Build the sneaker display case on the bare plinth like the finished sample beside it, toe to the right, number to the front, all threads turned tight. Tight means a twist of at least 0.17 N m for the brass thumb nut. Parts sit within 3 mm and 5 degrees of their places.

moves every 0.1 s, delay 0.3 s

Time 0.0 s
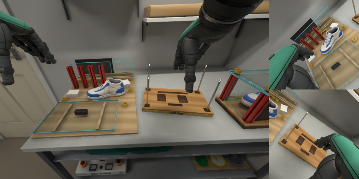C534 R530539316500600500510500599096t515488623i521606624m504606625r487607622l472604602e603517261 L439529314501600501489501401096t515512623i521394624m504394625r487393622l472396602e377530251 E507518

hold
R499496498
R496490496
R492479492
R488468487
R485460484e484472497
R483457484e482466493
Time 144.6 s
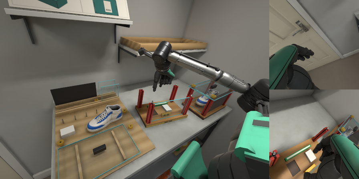C531 R535576377493600501561503579033t515514624i515580626m506543574r490540566l479539560e597544314 L384534253500600501566501425096t515512623i521394624m504394625r487393622l472396602e390543172 E458526

R447516477501483503500e483492514
R447517477501482503500e480490514 Le500497497
R447517477500482504500
R447518477500481504500
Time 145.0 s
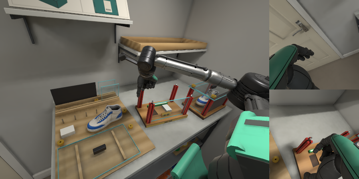C531 R513581368489599500539504592033t515514624i515580626m506543574r490540566l479539560e591542319 L384534253500600501566501425096t515512623i521394624m504394625r487393622l472396602e390543172 E458526

R446516478501480504500
R448516478501479504500
R449515478501479504500
R449514479501480504500
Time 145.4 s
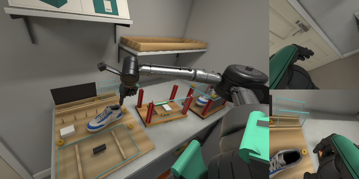C531 R491588358485599497514505599033t515514624i515580626m506543574r490540566l479539560e582539325 L384534253500600501566501425096t515512623i521394624m504394625r487393622l472396602e390542171 E458526

R448513479501480504500e467498512
R447514480501479504500e465496510
R446515482501480504500 Le500501501
R446516482501481504500
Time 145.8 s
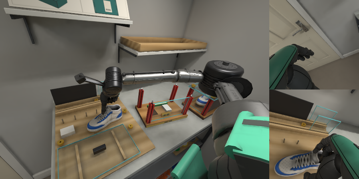C531 R470594350482598494486504599033t515514624i515580626m506543574r490540566l479539560e570538331 L384534253500600501566501425096t515512623i521394624m504394625r487393622l472396602e390542171 E458526

R447521483501483503500
R447521486501485503500e457507504
R456522489501489502500e461506501
R470518493501493502500
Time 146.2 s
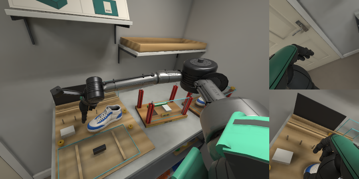C531 R449601341480597489459502591033t515514624i515580626m506543574r490540566l479539560e555538335 L384535253500600501567501425096t515512623i521394624m504394625r487393622l472396602e390543171 E458526

R484511497501496502500
R494505500
hold
hold
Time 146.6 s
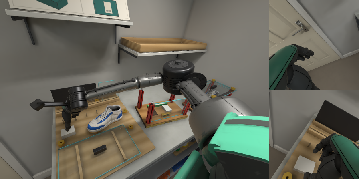C531 R433609337480597487447500585033t515514624i515580626m506543574r490540566l479539560e540541336 L384535253500600501566501425096t515512623i521394624m504394625r487393622l472396602e390543171 E458526

hold
hold
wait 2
R501500501
hold
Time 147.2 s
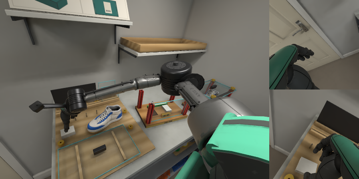C531 R432610337479597487446499584033t515514624i515580626m506543574r490540566l479539560e538542336 L384535253500600501567501425096t515512623i521394624m504394625r487393622l472396602e390543171 E458526

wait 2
R500506499t500499500i500501500
R500513499
R501521499
R501523500t500499500
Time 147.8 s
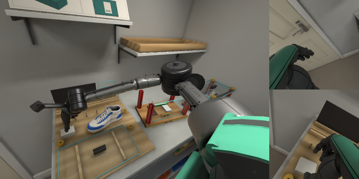C531 R432610337479597488446499584033t515514624i515580626m506543574r490540566l479539560e538542336 L384535253500600501567501425096t515512623i521394624m504394625r487393622l472396602e390543171 E458526

R500520499
R500514499
R500507499
hold
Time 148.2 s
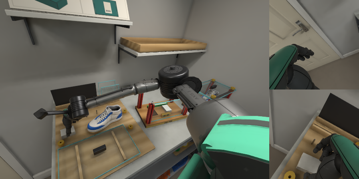C531 R432618337479597487446499584035t515513624i515581625m506543574r490540566l479539560e537546336 L384535253500600501567501425096t515512623i521394624m504394625r487393622l472396602e390543171 E458526

R500500500
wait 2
Rt500505500i500495500
hold
Rt500505500i500495500
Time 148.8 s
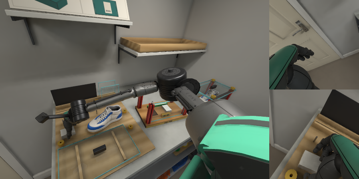C531 R432621337479597487446499584035t515513624i515581625m506543574r490540566l479539560e537548336 L384535253500600501567501425096t515512623i521394624m504394625r487393622l472396602e390543171 E458526

Rt500504500i500495500
Rt500504500i500495500
Rt500504500i500495500
Rt500504500i500494500
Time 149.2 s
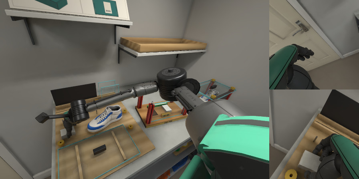C531 R432621337479597487446499584028t515517624i515576626m506543574r490540566l479539560e537548336 L384535253500600501567501425096t515512623i521394624m504394625r487393622l472396602e390543171 E458526

Rt500501500i500498500
Rt500505499i500494499m500500499r500501499l500500499
Rt501510498i501490498m500500497r500500497l500500497
R501495500t501512497i501488497l501500497e501494501
R502487501500499500500t501513498i502487497m500500497r500500497
R507474504500496500500m500500497r500500497l501501497
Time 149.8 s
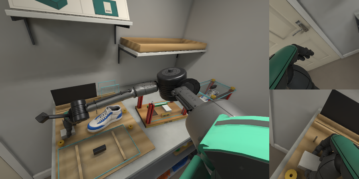C531 R432621337479597488446499584023t515520625i515571626m506543574r490540565l479539559e537548336 L384535253500600501567501425096t515512623i521394624m504394625r487393622l472396602e390543171 E458526

R516462509500493500500m500500497r500500497
R528457514501491501500m500500497r500500497
R537459518501490501500m500500497r500500497l500500498e550483496
R544465521501490500500e554487492
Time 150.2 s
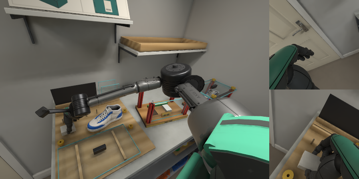C531 R435614338480597487443499582022t515521624i516571625m506544570r490540562l479539555e539544336 L384534253500600501567501425096t515512623i521394624m504394625r487393622l472396602e390543171 E458526

R547470523501489500500m500500497r500501498l500500498e555493488
R550476524500489500500e553500485
R552479524500488500500e552504481
R553481524501487500500m500501498r499501499l500501499
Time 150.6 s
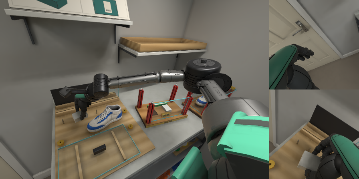C531 R449599345481597486433497574022t515521625i516571625m506544566r491540559l479540553e557538335 L384535253500600501566501425096t515512623i521394624m504394625r487393622l472396602e390543171 E458526

R553482523501486501500
R554486522501485501500
R555486522502483500500m500501499r500501499l500501499
R555486521502482500500
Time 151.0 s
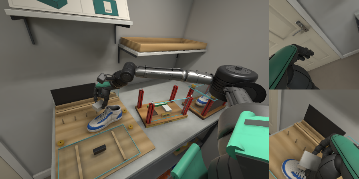C531 R470591355482597484421496562022t515521625i516571625m506544564r490541557l479540552e578540327 L384535253500600501566501425096t515512623i521394624m504394625r487393622l472396602e390543171 E458526

R555486520501481500500
R555487519501481500500
R556488519502481500500
R556493519502481500500
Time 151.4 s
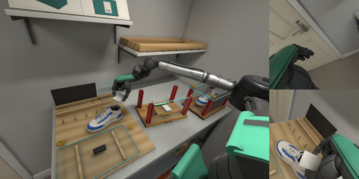C531 R492585363485597482410494542023t515521625i516571625m506545563r490542556l478542551e591543319 L384535253500600501566501425096t515512623i521394624m504394625r487393622l472396602e390543171 E458526

R556500520501480500500
R554511520501480500500
R550523519501479500500
R542536516501480500500
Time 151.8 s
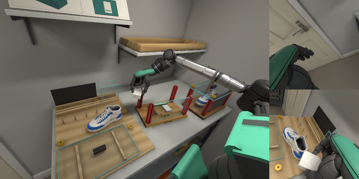C531 R514581371488597481402492518023t515521625i516571625m506545563r490542556l478542551e596544314 L384535253500600501567501425096t515512623i521394624m504394625r487393622l472396602e390543171 E458526

R533546513502480500500
R523553509502482500500
R514555506502484500500
R508548503501487500500e479503516
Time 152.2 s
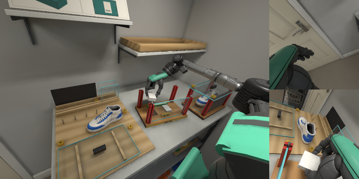C531 R533591378492598480401490491023t515521625i516571625m506545562r490542556l478542551e594544317 L384535253500600501566501425096t515512623i521394624m504394625r487393622l472396602e390543171 E458526

R504536502501490500500e481502512
R502519502
R501509500501498500500
hold
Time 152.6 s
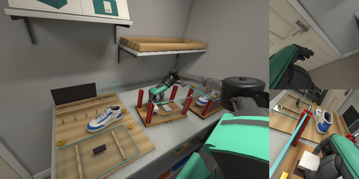C531 R539611380495598480405489470023t515521625i516571625m506545563r490542556l478542551e586546323 L384535253500600501567501425096t515512623i521394624m504394625r487393622l472396602e390542171 E458526

hold
hold
hold
hold
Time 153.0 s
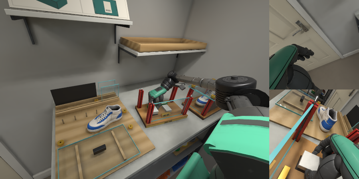C531 R539615380495598481406489467023t515521625i516571625m506545562r490542556l478542551e583546325 L384535253500600501566501425096t515512623i521394624m504394625r487393622l472396602e390543171 E458526

R499501500501500499500
R499504500
R499505500
R500505500
R502504501
R504502501501500499500
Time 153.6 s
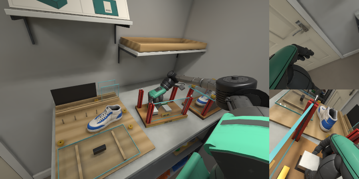C531 R538616380496598482406490467023t515521625i516571625m506545562r490542556l478542551e583546325 L384535253500600501567501425096t515512623i521394624m504394625r487393622l472396602e390543171 E458526

R502501500502500497500
R500501500502500495500
R498501499502500494500
R498501499502500495500
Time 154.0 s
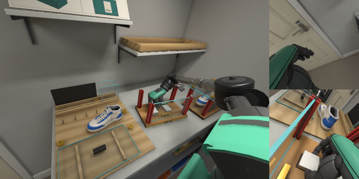C531 R539617381497598482406491467023t515521625i516571625m506545562r490542556l478542551e582547325 L384535253500600501567501425096t515512623i521394624m504394625r487393622l472396602e390543171 E458526

R498501498501500497500
R499501498498500498500
R500501498496500498500
R500502499495500498500
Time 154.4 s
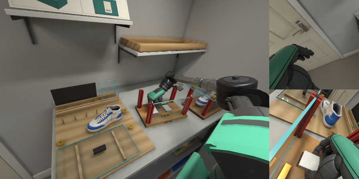C531 R539618381504599485406498467023t515521625i516571625m506545562r490542556l478542551e583546325 L384535253500600501567501425096t515512623i521394624m504394625r487393622l472396602e390543171 E458526

R499502500495500498500
R499501501496500498500
hold
R500500500499500500500
